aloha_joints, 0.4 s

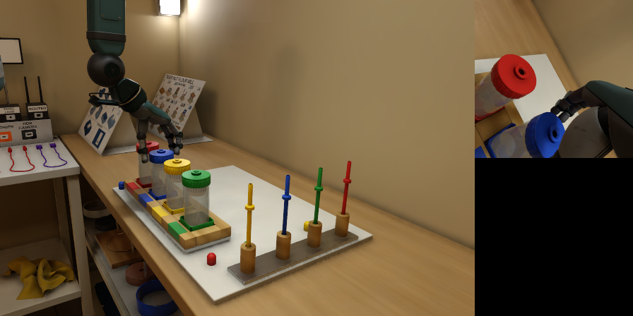R joints -4 47 138 -43 -17, 459 33 156, 6 -17 -98, 95 30 0, 76, tips 15 1 125, 21 93 126, 4 92 125. Torso joints 829. Base. Camera 137 -797 418, 53 80 -30, 84 -55 2
[-0.071, 0.812, 2.402, -0.744, -0.298, 0.79, 0.015, 0.001, 0.125, 0.021, 0.093, 0.126, 0.004, 0.092, 0.125, 0.829, 0.000, 0.000, 0.000]

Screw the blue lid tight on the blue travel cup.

[-0.075, 0.761, 2.419, -0.710, -0.295, 0.83, 0.015, 0.000, 0.125, 0.021, 0.094, 0.126, 0.004, 0.094, 0.125, 0.829, 0.000, 0.000, 0.000]
